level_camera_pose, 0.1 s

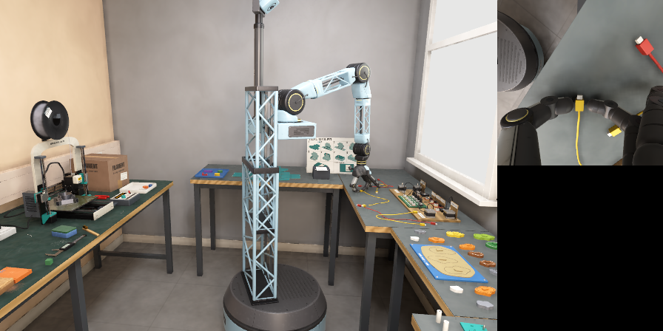R 720 631 2105, 5 100 2, 89 -6 46, 21, tips 0 -23 157, 30 122 159, 0 22 160, -30 130 152. Base. Camera 635, 0 21 98, 100 0 0
R680658776505600502589494546021t500500500i500500500m500500500r500500500 B500500500

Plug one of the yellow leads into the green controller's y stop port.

R680657776505600502589495546021t500499501i500503497m500499500r500495505
